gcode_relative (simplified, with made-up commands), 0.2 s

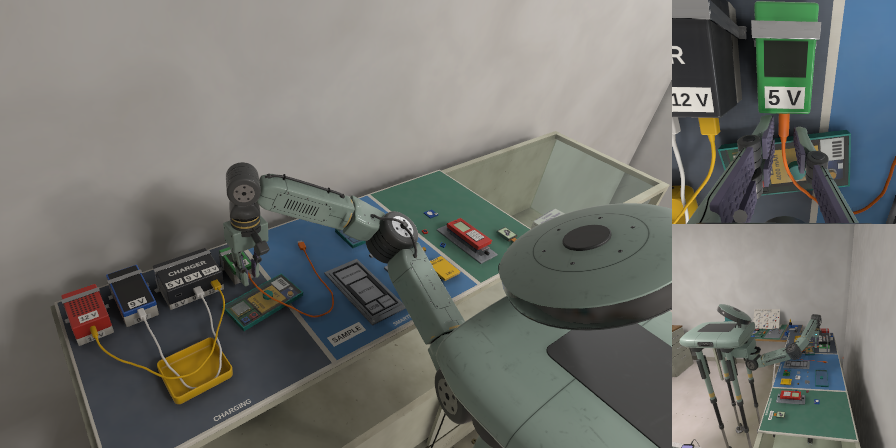R 716 241 54, 0 0 -100, 2 -100 0, 21. Base. Camera -46 577 833, 63 -48 -61, -56 -82 7

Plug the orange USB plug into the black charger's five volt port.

G91 G1 X-0.1 Y0.0 Z1.4 A0.0 B0.0 C0.0 S20.4
